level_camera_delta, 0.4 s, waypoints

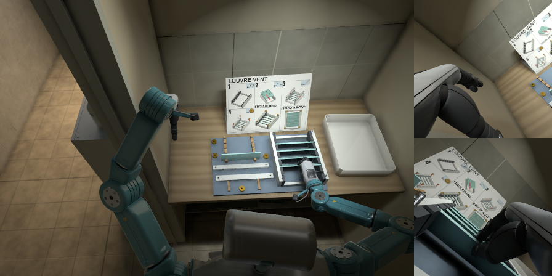R 387 1149 636, -2 76 65, -2 -65 76, 0, tips 15 39 124, 21 52 126, 2 53 125. L -128 686 544, 0 100 0, 7 0 -100, 96, tips 15 12 123, 21 -106 124, 4 -106 125. Base. Camera 1216, -3 82 57, 100 4 0

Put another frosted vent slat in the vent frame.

R499500500500500500504t500497499i500503499m500503499 L500500500500500500500 B500500500
